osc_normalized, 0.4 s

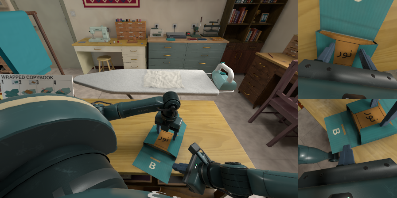R 308 124 44, -7 68 -73, 98 18 7, 0. L 405 247 36, 0 0 -100, 29 -96 0, 71. Base. Head 44 38. Camera 89 59 537, 56 55 -62, 70 -72 0

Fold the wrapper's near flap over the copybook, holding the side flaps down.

[-0.145, -0.114, -0.051, 0.062, -0.146, 0.163, 1.00, 0.000, 0.000, -0.006, 0.000, 0.000, 0.000, -0.29, 0.000, 0.000, 0.000, 0.000, 0.000]
